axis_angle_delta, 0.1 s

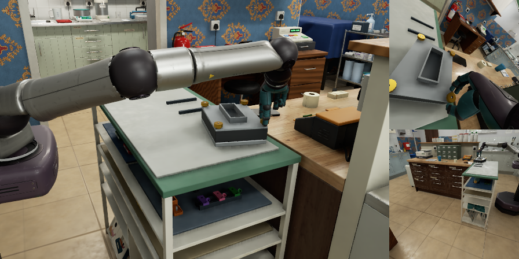R 732 -62 947, 1 0 -100, 51 86 0, 31, tips 15 24 124, 24 69 125, 6 70 125, -10 40 66, -21 39 60. Base. Camera 217 -825 1294, 33 86 -40, 93 -35 2

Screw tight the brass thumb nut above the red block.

position: -0.1 0.0 -0.3; rotation: 0.03 0.03 1.00 12.5; gripper: 3.2; thumb: 0.0 0.1 0.0; middle: 0.0 0.0 0.0; ring: 0.0 0.1 -0.1; little: 0.0 0.0 0.0
base: 0.0 0.0 0.0
